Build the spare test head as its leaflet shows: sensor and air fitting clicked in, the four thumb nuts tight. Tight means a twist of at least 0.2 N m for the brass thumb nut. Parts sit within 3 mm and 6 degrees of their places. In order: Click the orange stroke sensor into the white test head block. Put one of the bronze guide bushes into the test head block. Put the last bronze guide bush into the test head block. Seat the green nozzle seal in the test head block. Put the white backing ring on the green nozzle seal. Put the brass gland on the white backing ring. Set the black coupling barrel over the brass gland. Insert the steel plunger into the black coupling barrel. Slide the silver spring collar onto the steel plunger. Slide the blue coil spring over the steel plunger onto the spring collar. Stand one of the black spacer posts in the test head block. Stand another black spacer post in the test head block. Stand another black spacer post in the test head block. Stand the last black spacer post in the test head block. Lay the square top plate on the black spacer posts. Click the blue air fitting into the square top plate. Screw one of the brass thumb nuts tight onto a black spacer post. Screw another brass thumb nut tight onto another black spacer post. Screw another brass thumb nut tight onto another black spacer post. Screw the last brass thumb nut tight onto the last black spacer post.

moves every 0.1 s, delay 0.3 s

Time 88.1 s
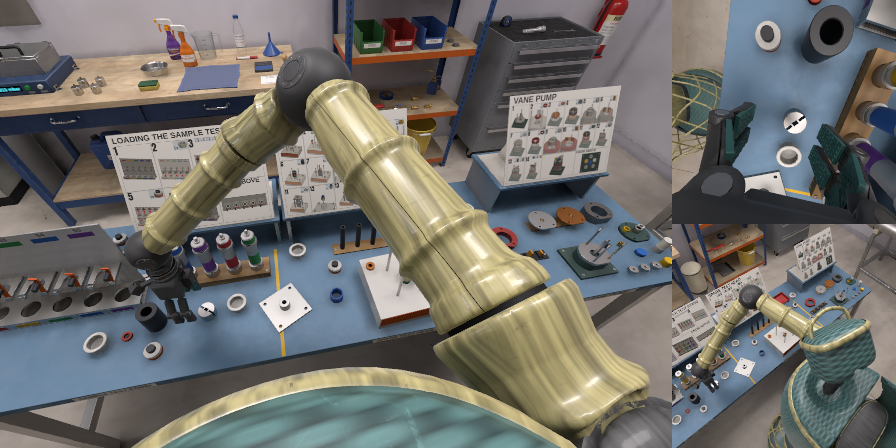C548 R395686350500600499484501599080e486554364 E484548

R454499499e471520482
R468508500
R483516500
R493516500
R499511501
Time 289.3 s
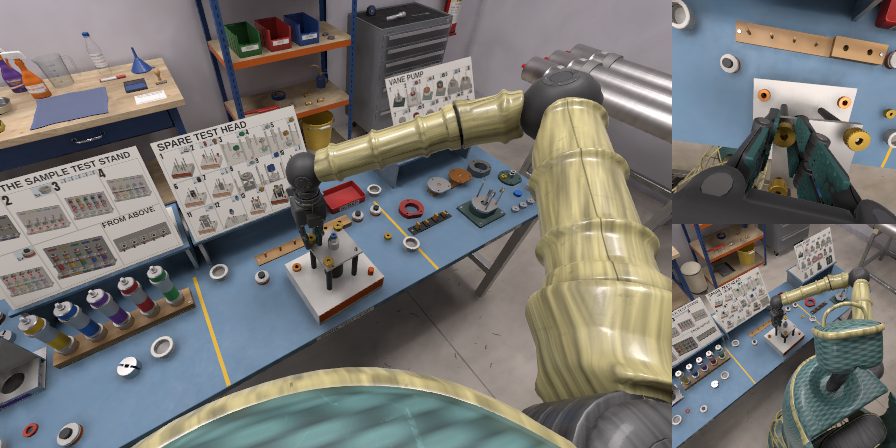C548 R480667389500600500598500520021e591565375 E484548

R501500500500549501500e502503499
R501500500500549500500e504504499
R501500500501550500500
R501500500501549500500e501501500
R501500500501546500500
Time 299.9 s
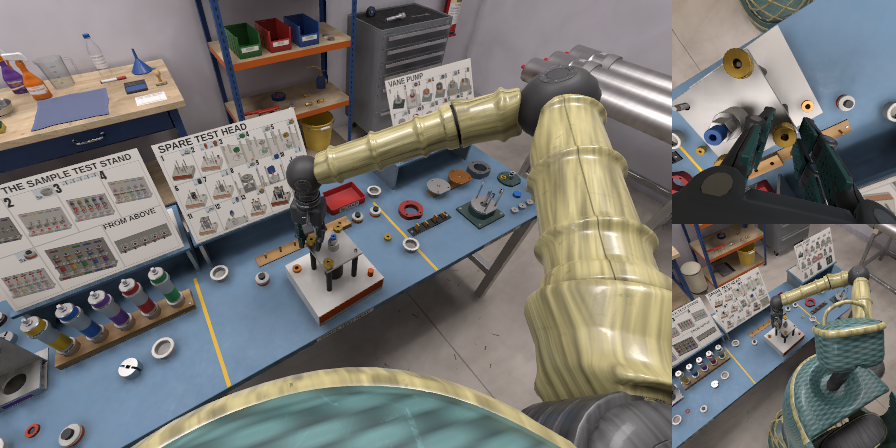C548 R480668390500600500400500505034e590562376 E484548

hold
R499500499500500500479
hold
R500500500
hold
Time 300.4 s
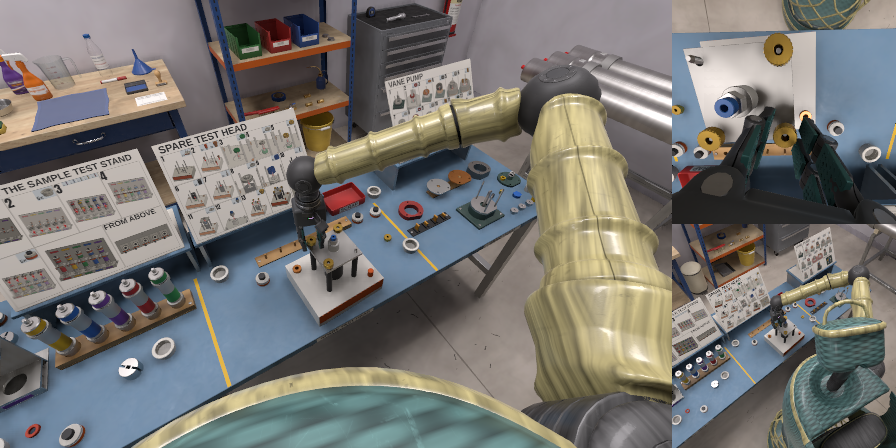C548 R480668390500600500402500478034e589562376 E484548

hold
R500500500500501500491
hold
hold
hold
R501500500500521500500e500503500
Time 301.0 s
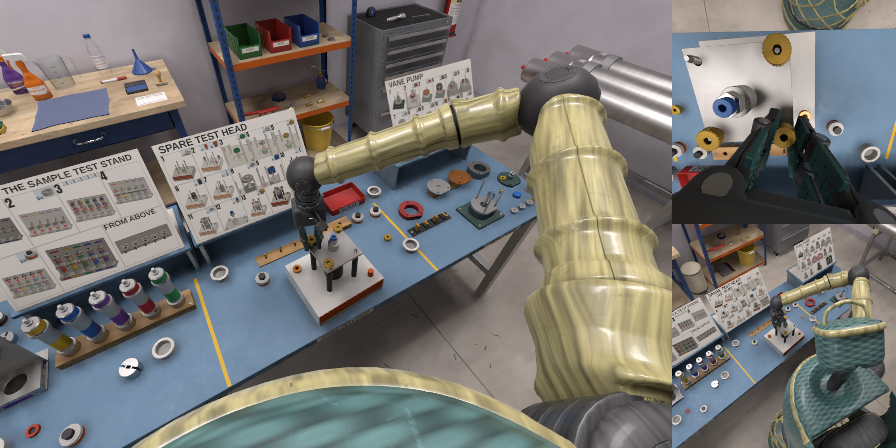C548 R480668389500600500402500478021e589562376 E484548

R501500500500543500500e500504500
R501500500500551500500e500503500
R501500500500552500500
R501500500500552500500e499500500
R501500500500552500500e501504500
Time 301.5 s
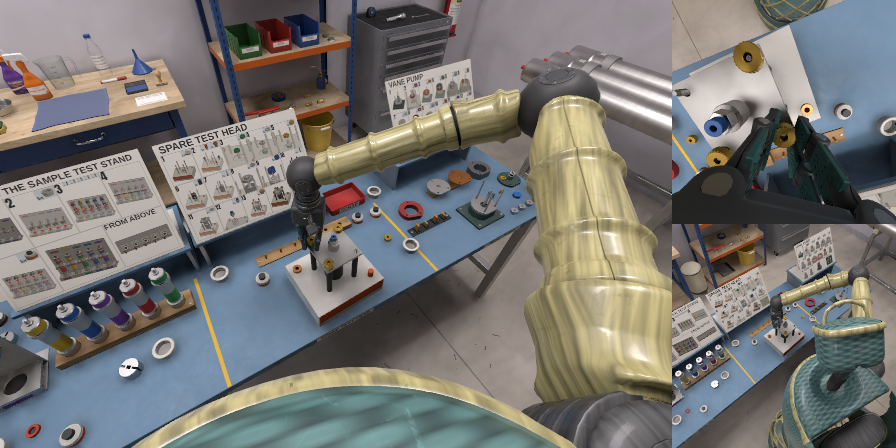C548 R480669389500600500404500529021e590563376 E484548

R501500500500552500500e501504500
R501500500500552500500e500502500
R501500500500552500500e502501499
R501500500500552500500e503501499
R501500500500552500500e501503500
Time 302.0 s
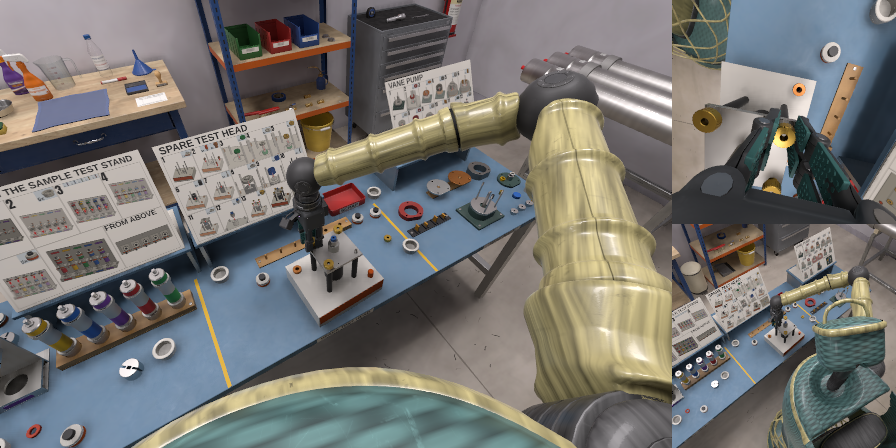C548 R480669389500600500471500596021e590564376 E484548

R501500500500552500500e501502500
R501500500500552500500e500502500
R501500500500552500500e503502499
R501500500500552500500e500502500
R501500499500552500500e500502500
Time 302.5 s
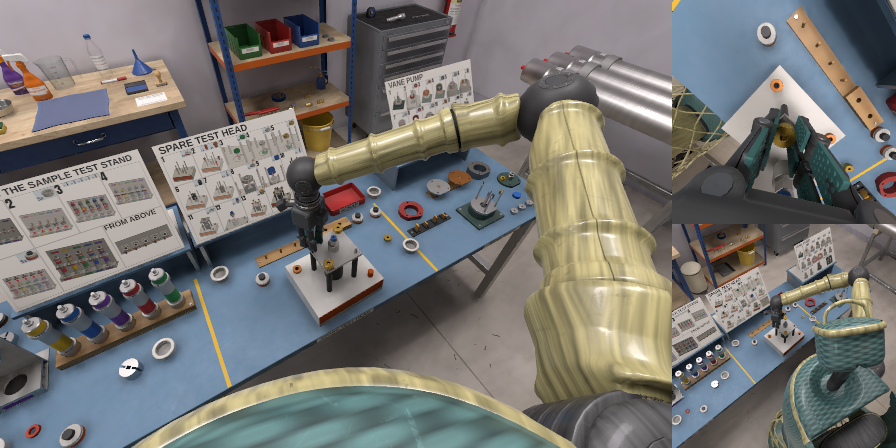C548 R480669390500600500563501578021e590565376 E484548

R501500499500552500500e500502500
R501500499500552500500e503503499
R501500499500552500500e500503500
R501500499500553500500e500503500
R500500500500552500500e500502500
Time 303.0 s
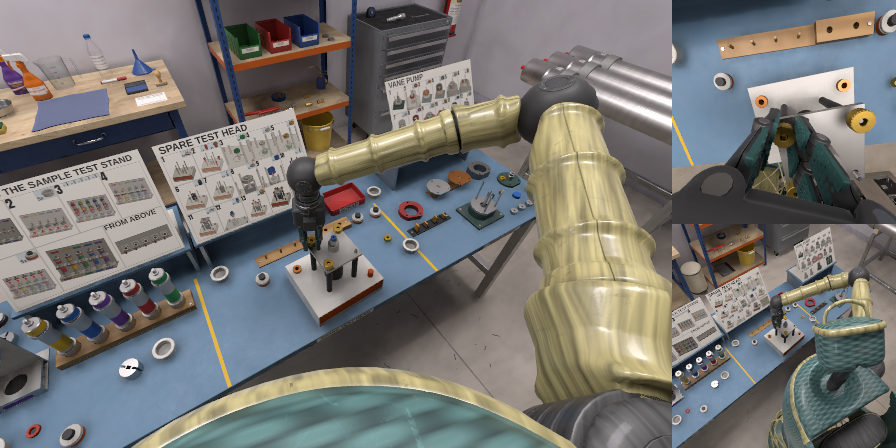C548 R480669389499600500600501491021e591565375 E484548

R500500500500551500500e500503500
R500500500500552500500e500503500
R501500500500548500500
R501500500501530500500e501502500
hold
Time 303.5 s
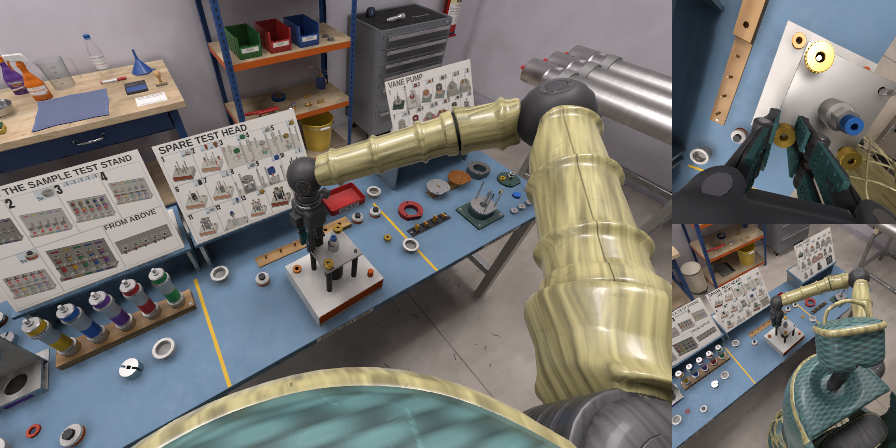C548 R480669389500600500547500412021e591567375 E484548

R500500500
R500500500500500500500
hold
hold
R500498500500500500515
R500498500500500500513
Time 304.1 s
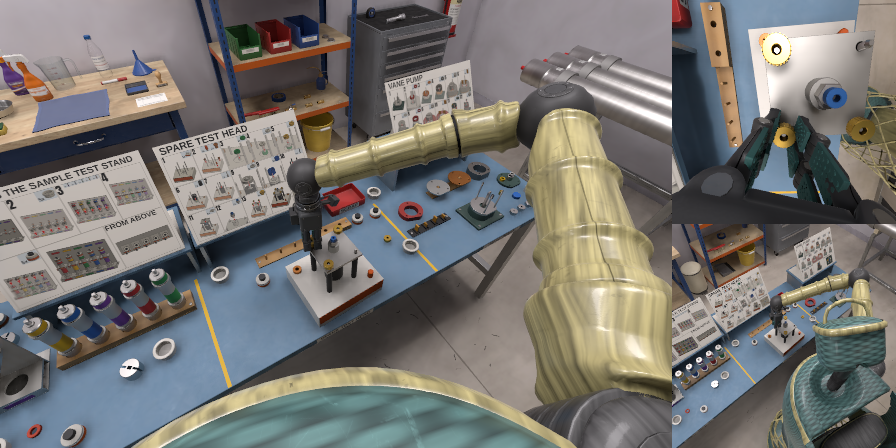C548 R480670390500600500522500402021e591568375 E484548

hold
hold
R500499499500496500500
R500499499500478500500e500499500
R499500500500459500500
R499500500500450500500e499499500
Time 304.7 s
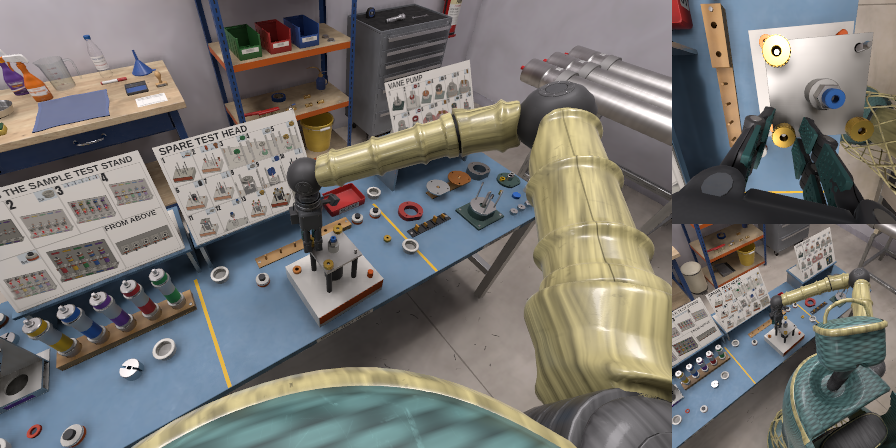C548 R480669390500600500523500403034e592568375 E484548

R500500500500448500500
R500500499500448499500e499498501
R500499500500449500500
R500500499500449500500e500498500
R500500500500449500500e499500501
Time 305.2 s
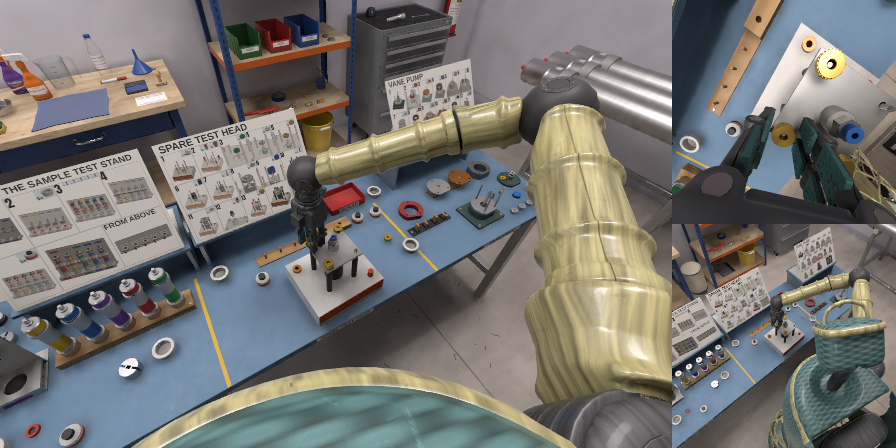C548 R480668389499600500586501450034e591565375 E484548

R499499500500449500500e500499500
R499500500500448500500
R499500500501448500500e498498501
R499499500501449500500e500499500
R500500499500449499500e499499501
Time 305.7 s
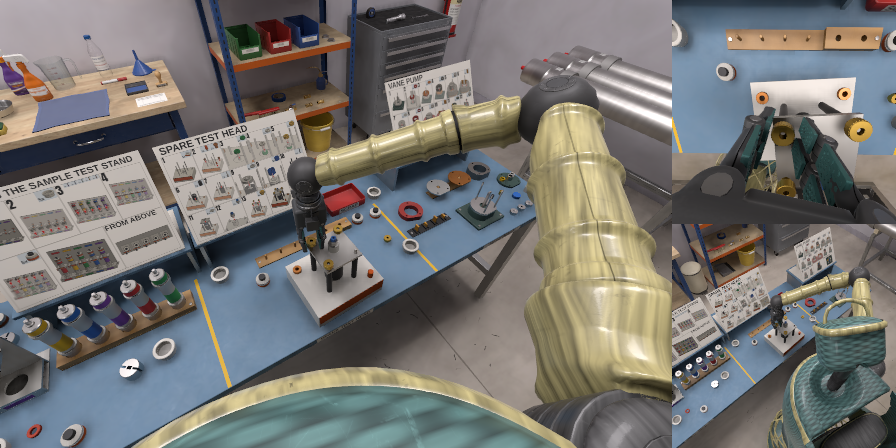C548 R480669389499600500590501543034e590565375 E484548

R500499500500449499500
R500500500500448500500e499498500
R499500499500448500500e500501500
R500500499500449500500e500500500
R500500500500449500500e500498500
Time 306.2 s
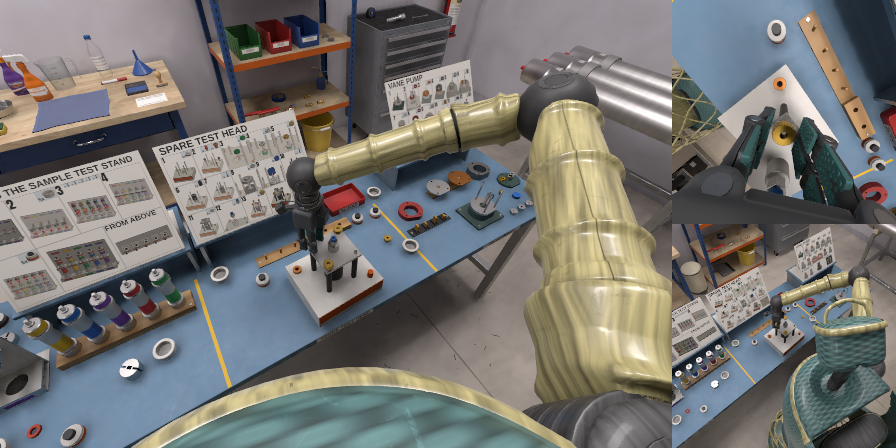C548 R480669390500600500514500599034e590564375 E484548

R500500500500448499500e499499501
R499499500500448499500
R499500499500449500500e499498500
R500500499500449500500e501500500
R501499500500449500500e501500500
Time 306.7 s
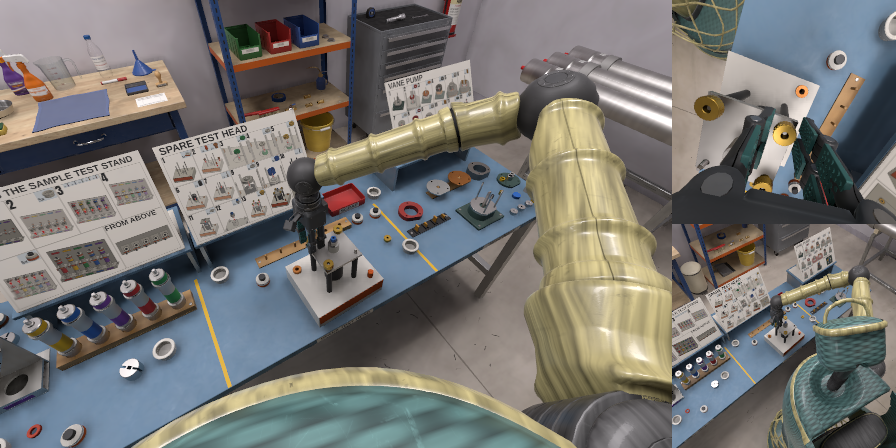C548 R480669390500600500425500567034e589563376 E484548

R500499500500452500500
R499500500500470500500e500500500
hold
R500500500500499500500
R500500500500500500479
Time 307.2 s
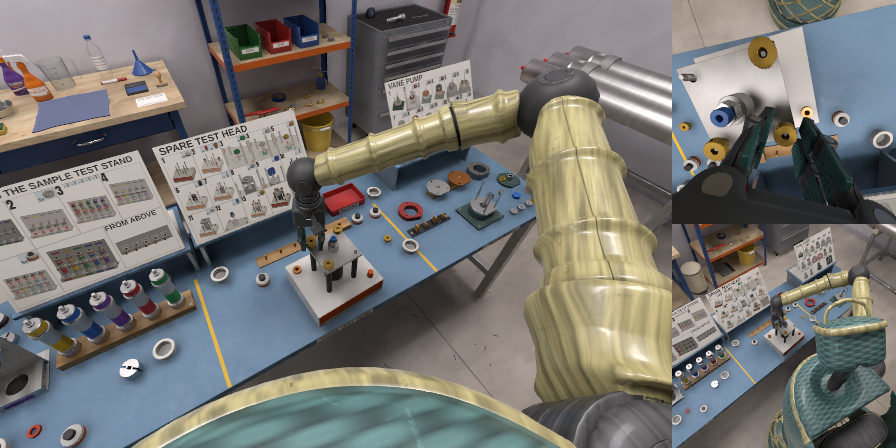C548 R480669389500600500402500481034e589563376 E484548

R500500499
hold
hold
hold
hold
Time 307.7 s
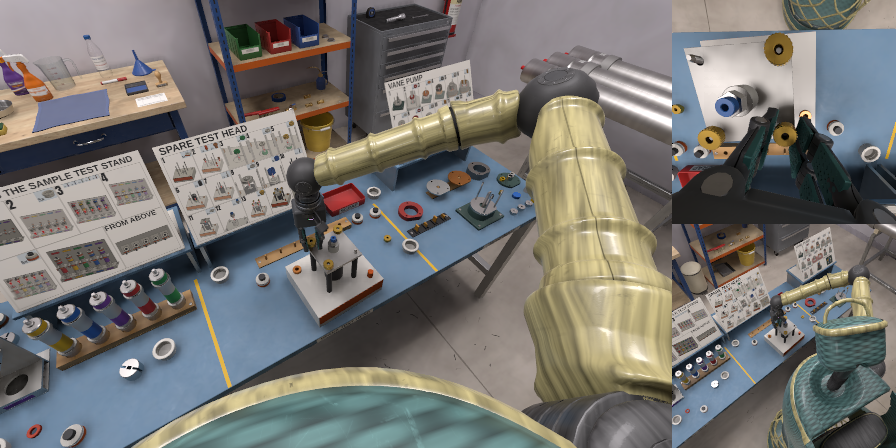C548 R480669389500600500403500478022e589563376 E484548

R500499500500522500500
R500499500500544500500e500501500
R500499500500551500500
R500499500500551500500e501502500
R500499500500552500500e502503500
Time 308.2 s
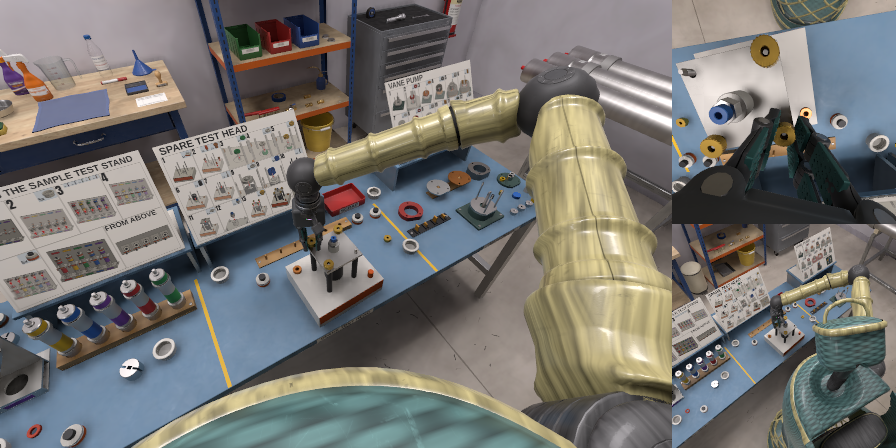C548 R480669389500600500401500510021e589563376 E484548

R500499500500552500500e502502500
R500499500500551500500e501501500
R500499500500551500500e502502500
R500499500500552500500
R500499500500552500500e502501500
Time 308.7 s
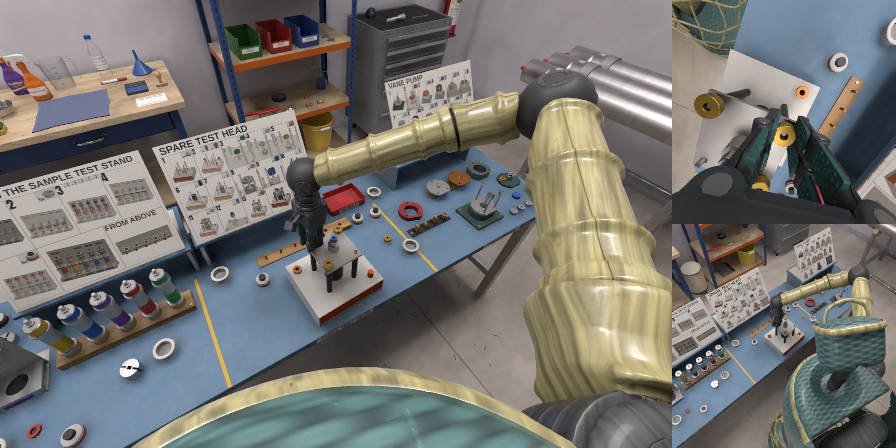C548 R480669389500600500453500588021e590564376 E484548

R500500500500551500500
R500500500500551500500e503501499
R500500500500552500500e503504500
R500499500501552500500
R500499500501552500500e502501500
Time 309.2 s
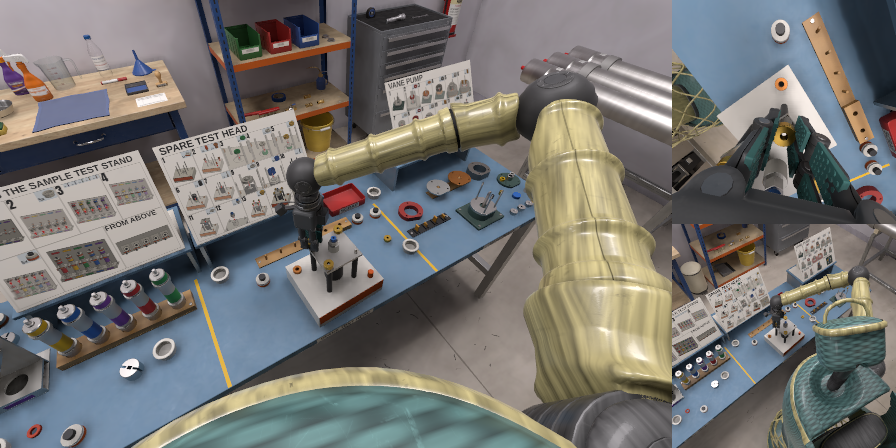C548 R480669390500600500547500588021e590564376 E484548

R500500500501551500500
R500500500501551500500e503503499
R500500500500551500500
R500500500500552500500e502502500
R500500500501552500500e502503500
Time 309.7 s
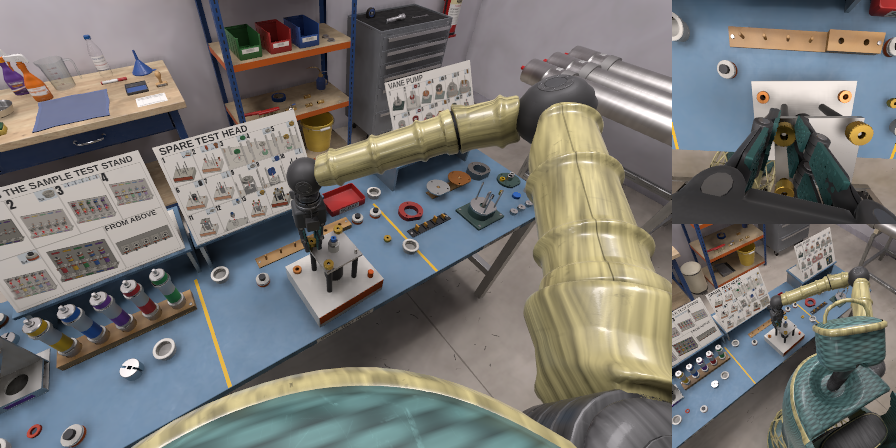C548 R480669390500600500600500510021e591565375 E484548

R500500500501551500500
R501500500500552500500e502503500
R500500500500552500500e504504499
R501500500501548500500
R500499500501529500500e501502500
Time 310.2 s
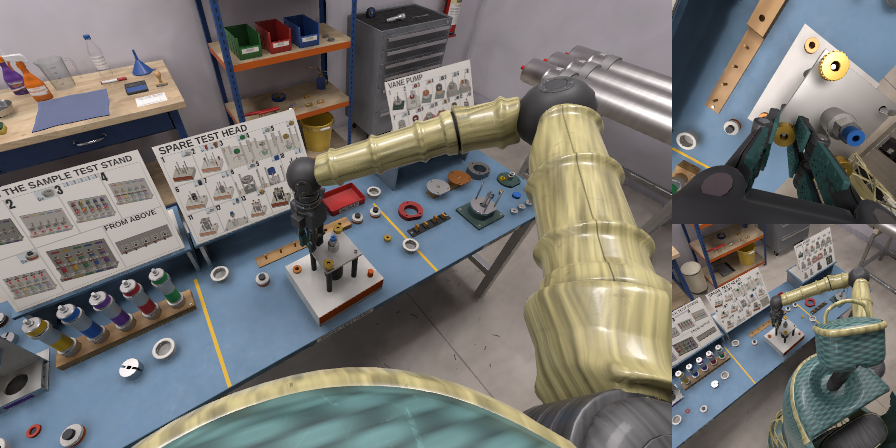C548 R480669390500600500563500422021e591567375 E484548

R500499500500510500500
hold
hold
R500499500500500500514
R500499500500500500512
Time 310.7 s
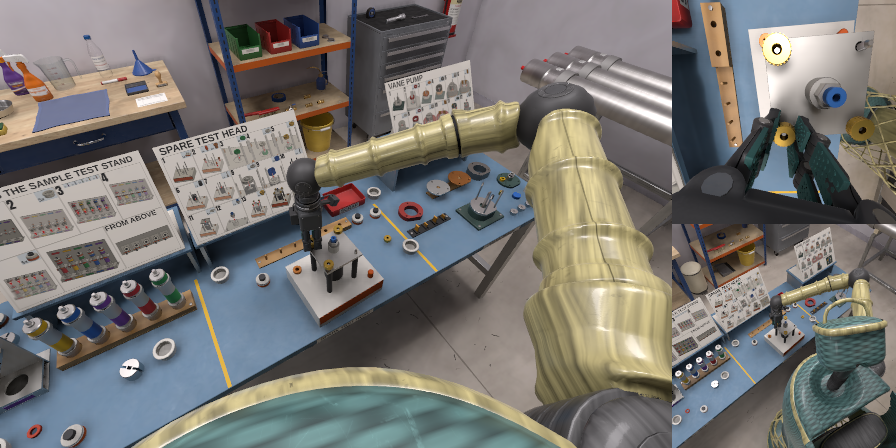C548 R480670390500600500522500402021e591569375 E484548

hold
hold
hold
R500500499
R500500499500496500500
R500500500500478500500
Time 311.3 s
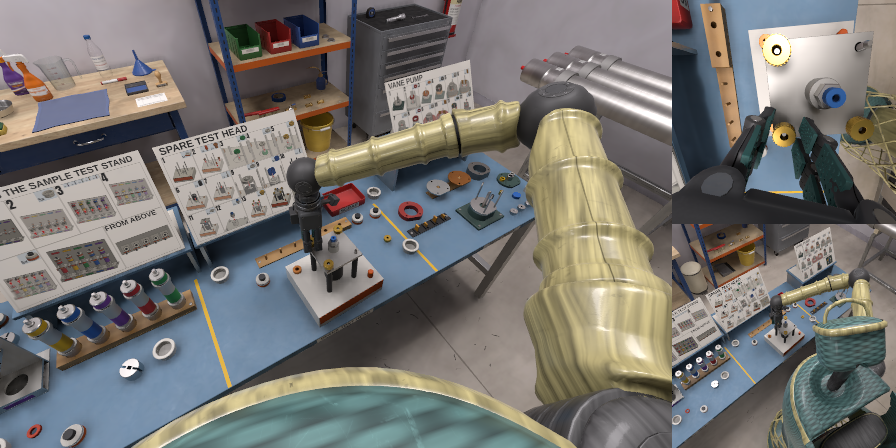C548 R480669390500600500522500402034e591568375 E484548

R499500500500459500500e499497501
R499500499500450500500e500499500
R500500499500449500500e500499500
R500499500500448500500e499498500
R500500500500449500500
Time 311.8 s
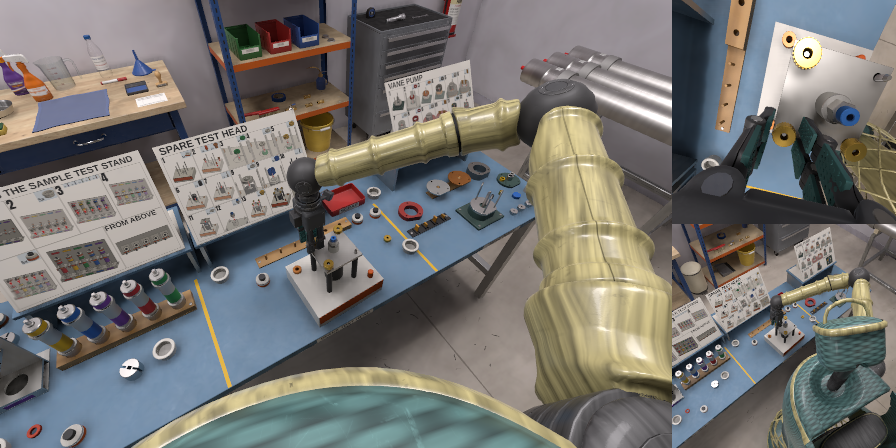C548 R480669389499600500567500426034e591567375 E484548

R500500499500449499500e499498501
R499499500501449500500
R500500500500448500500e500498500
R500500500500448500500e499500501
R499499500500449500500e500499500
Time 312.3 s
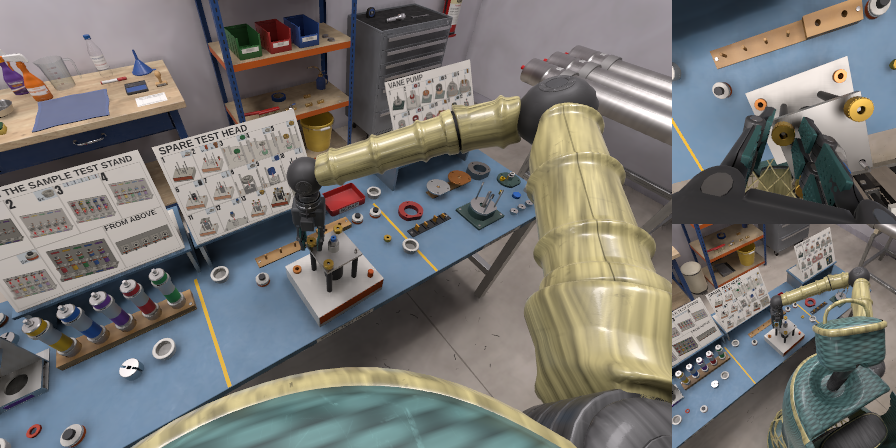C548 R480670389499600500599501515034e591566375 E484548

R499499500500449500500
R500500499500449499500e498498501
R500500499500449499500
R500501499500449500500e500499500
R499499500500449500500e500500500
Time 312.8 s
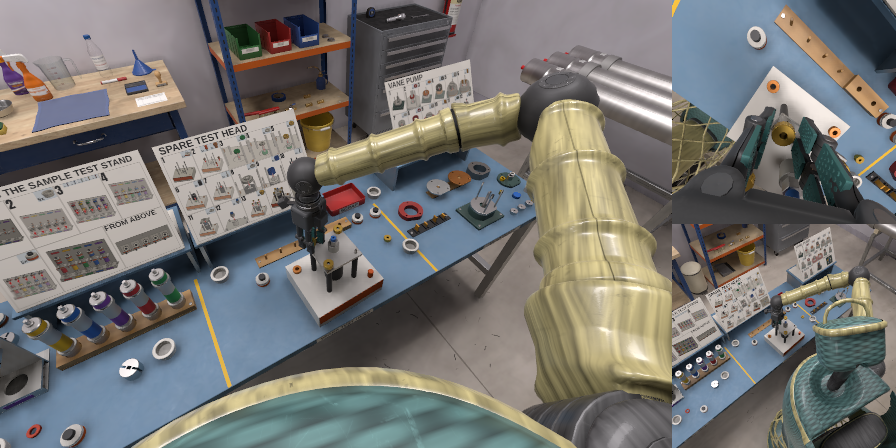C548 R480669390500600500542500591034e590565375 E484548

R500500500500448500500
R499500500500448500500e499498501
R499500499500449500500e500500500
R500499500500449500500e500499500
R500499500500448500500e500498500
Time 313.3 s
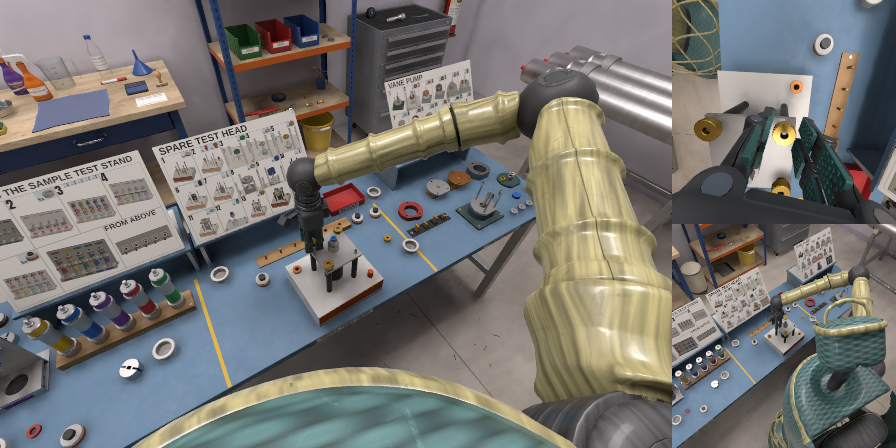C548 R480670389500600500448500585034e589564376 E484548

R500499500500449500500e499499500
R500500499500449500500e499499500
R500500500500452500500e499499501
R499499500500470500500
R499500500500490500500
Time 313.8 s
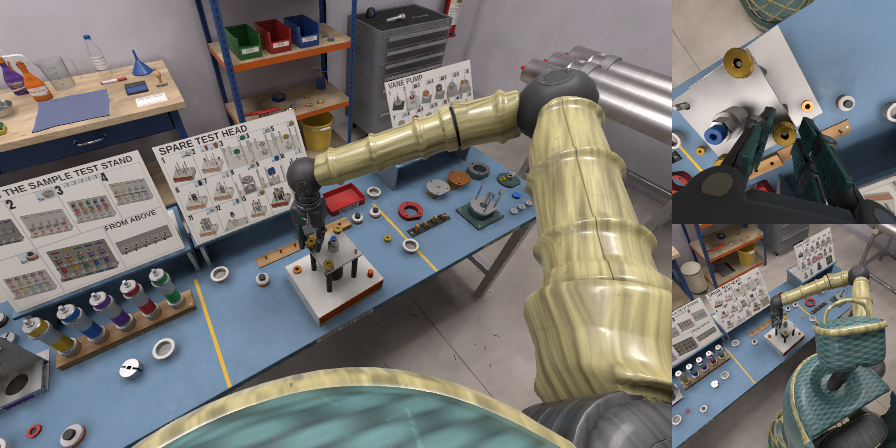C548 R480669389500600500400500505034e589563376 E484548

R500500500
R500500500500500500479
hold
hold
hold
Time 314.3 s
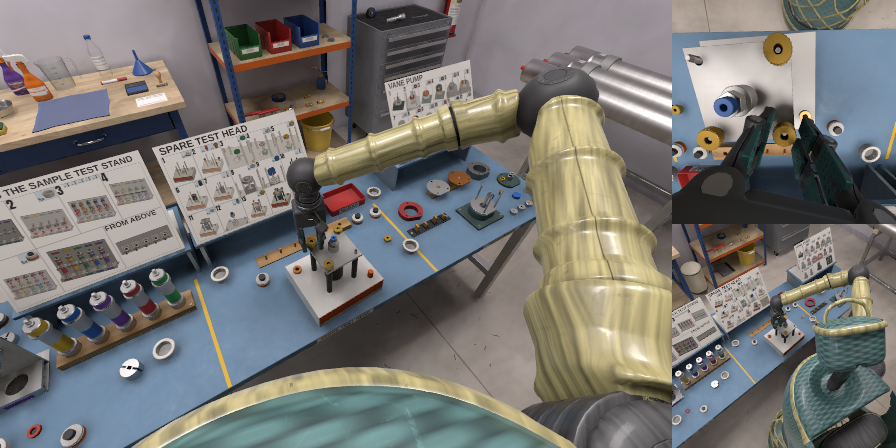C548 R480670390500600500403500478031e589563376 E484548

hold
hold
R500500499500522500500e501501500
R500500499500544500500e501502500
R500500499500551500500e501502500
R500500499500552500500e501502500
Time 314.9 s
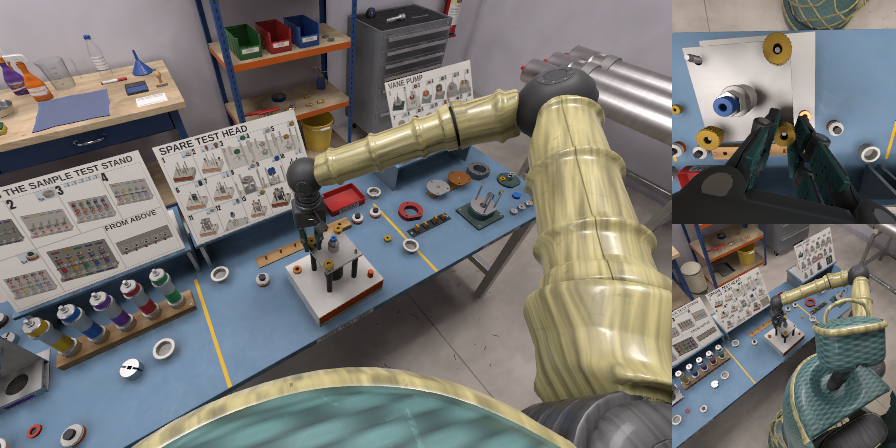C548 R480670390500600500400500491021e589563376 E484548

R500500499500552500500e501502500
R500500499500551500500e501502500
R500500499500551500500e501502500
R500500499500552500500e501502500
R500500500500552500500e501502500
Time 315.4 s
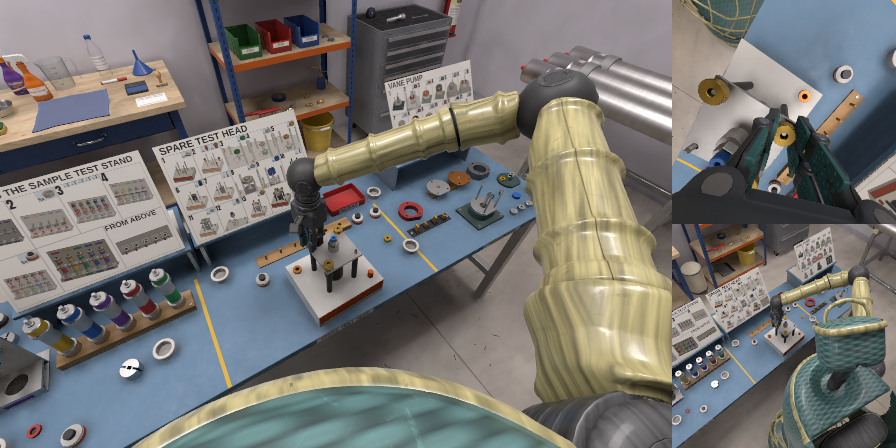C548 R480670389500600500437500577021e590564376 E484548

R500500500500552500500e501502500
R500500500500551500500e501502500
R500500500500551500500e502502500
R500500500500552500500e502502500
R500500500500552500500e502502500
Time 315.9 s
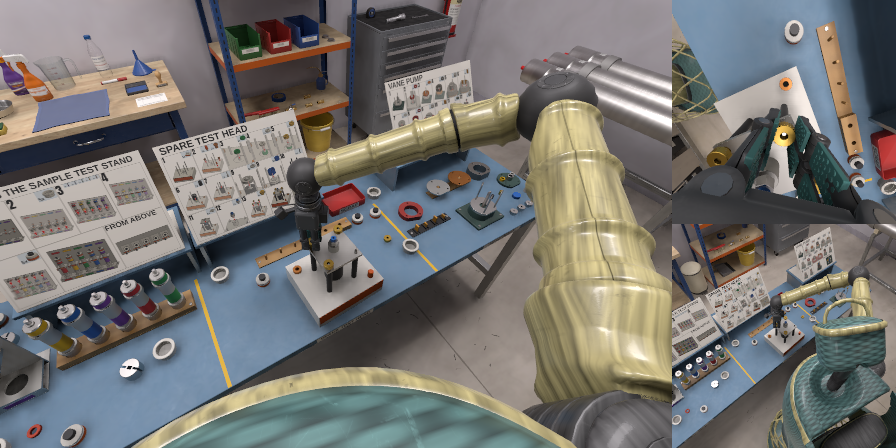C548 R480670390500600500530500596021e590565376 E484548

R500500500500550500500e501502500
R500500500500549500500e501502500
R500500500500549500500e502502500
R500500500500549500500e502503500
R500500500501549500500
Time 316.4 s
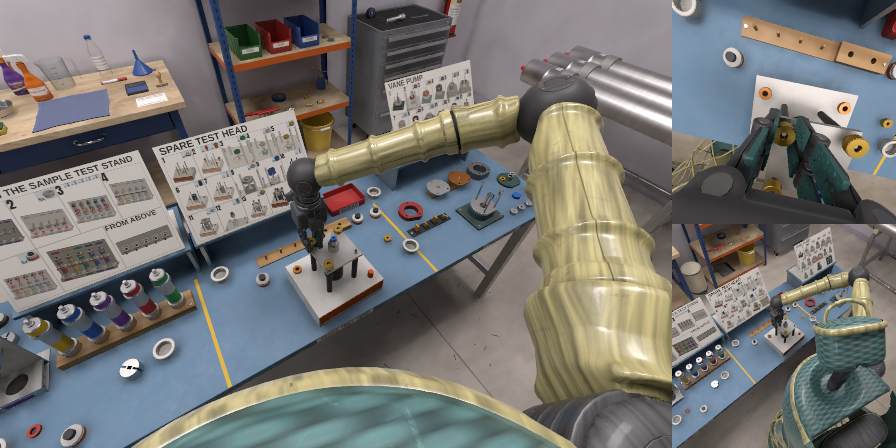C548 R480670389500600500595500530021e591566376 E484548

R500500500501549500500e502502500
R500500500500549500500
R501500500500549500500e503503499
R501500500500550500500e503504500
R501500500500551500500e502504500
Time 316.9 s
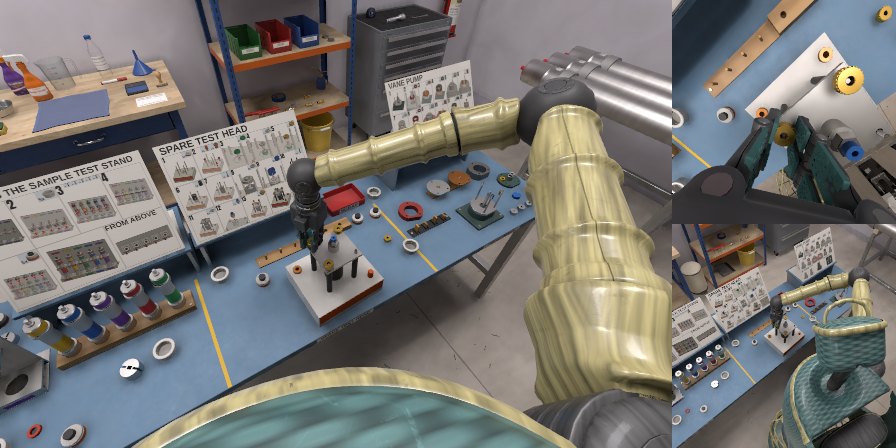C548 R480670389500600500581500441021e591567375 E484548

R501500500500537500500
R501500500500516500500
hold
hold
R501500500500500500514
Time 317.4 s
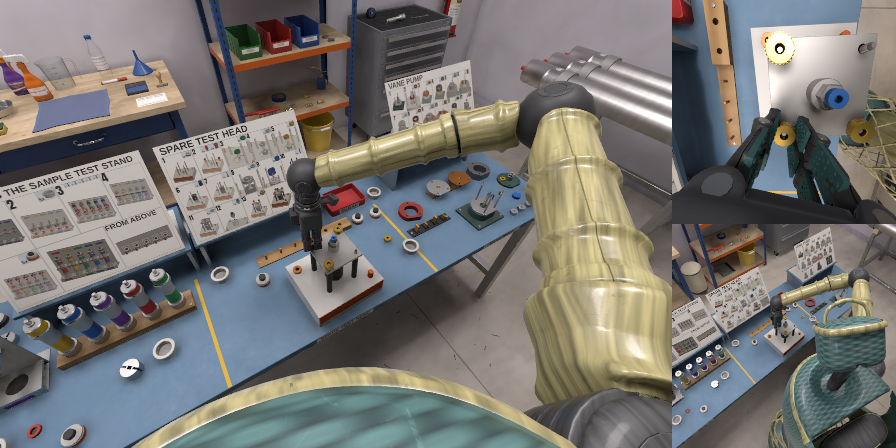C548 R480670390500600500522500402021e591568375 E484548

R501500500500500500512
hold
R499499499
R499499499501495500500
R499500499500476500500e500501500
